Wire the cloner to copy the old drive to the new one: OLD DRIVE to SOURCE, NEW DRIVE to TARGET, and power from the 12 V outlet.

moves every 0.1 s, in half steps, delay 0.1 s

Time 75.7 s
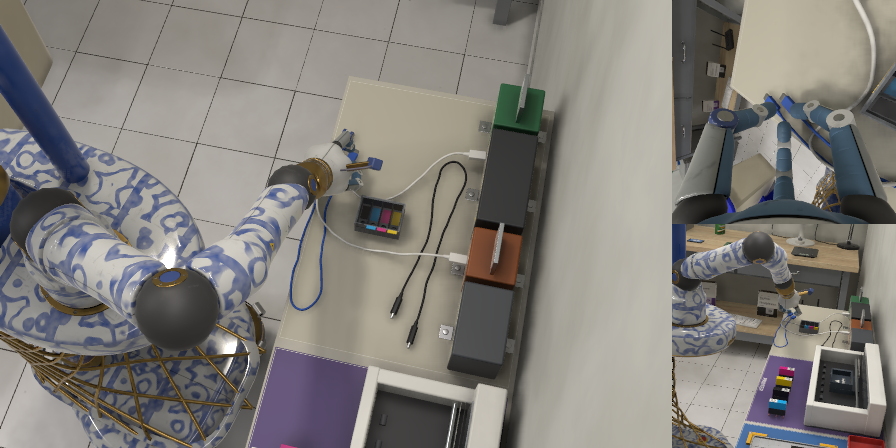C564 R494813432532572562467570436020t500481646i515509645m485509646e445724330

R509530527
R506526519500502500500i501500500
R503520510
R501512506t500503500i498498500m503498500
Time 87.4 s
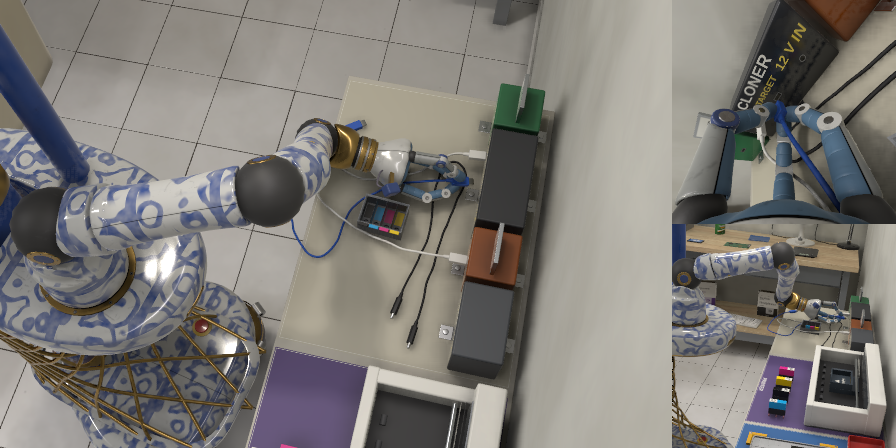C564 R541814420595523478477597505003t500483646i506503644m496502643e468742379

R510500499494520501500
R508500499494516501500m525485478
R506498499
R502500500498504500500
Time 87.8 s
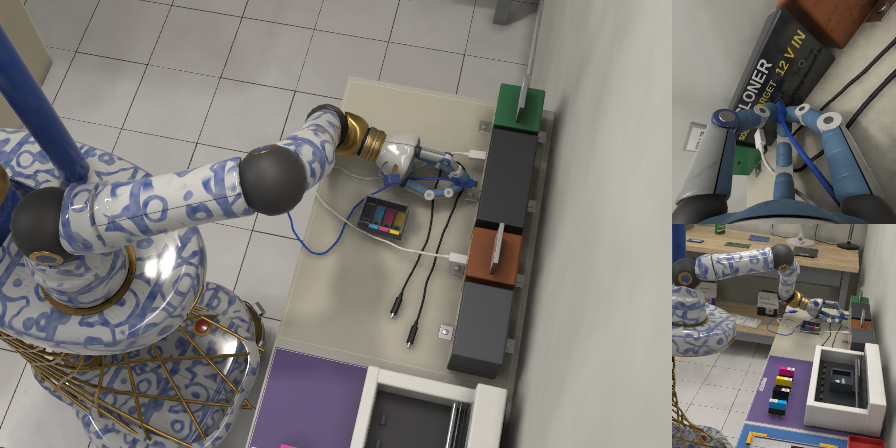C564 R542814419591523466477597504003t500484645i506503644m496503643e469745384

R500500500500502500500
R500500500
hold
hold
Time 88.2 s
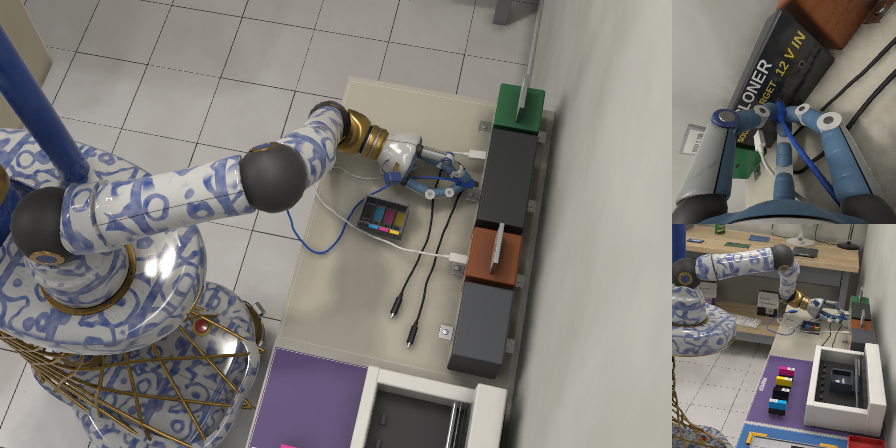C564 R543814419590523464477597504003t500484645i506503644m496503643e469745385

hold
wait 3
R502500502502502500500
R502500502502502498500
R502500502502502498500
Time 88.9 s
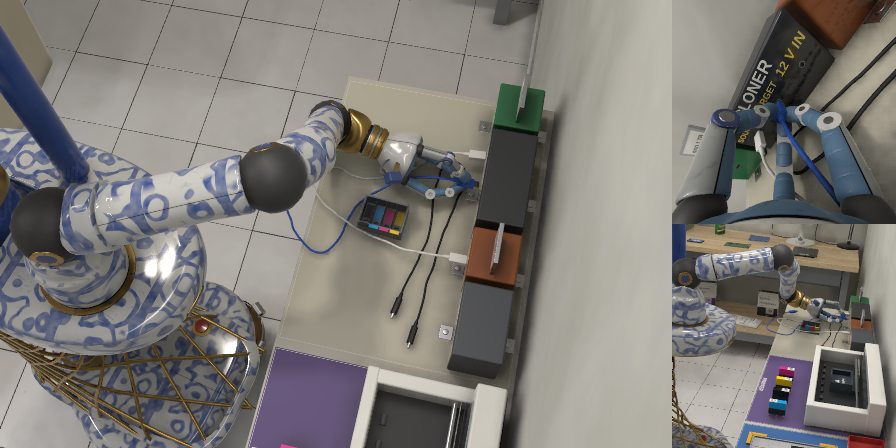C564 R543814419590523463477597505003t500484645i506503644m496503643e469745385

R504498500
R506500501
R506500499
R506502499
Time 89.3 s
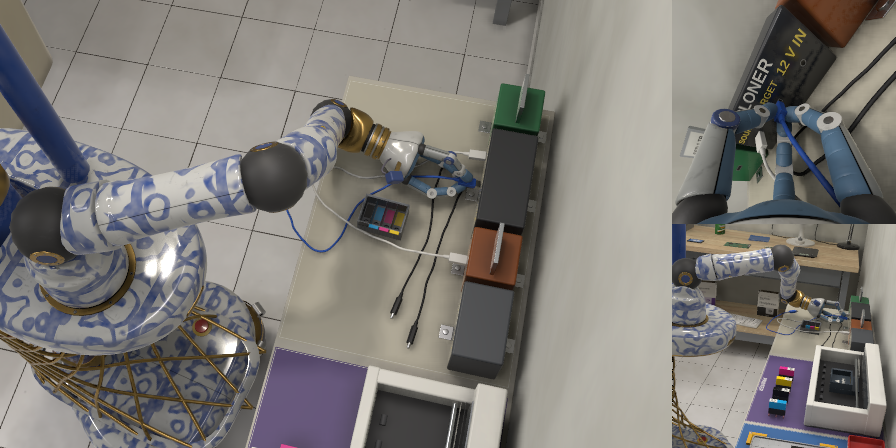C564 R544814420590523463477597506003t500484645i506503644m496503643e469746386

R506500501
R506502501
R506502499
R508504499
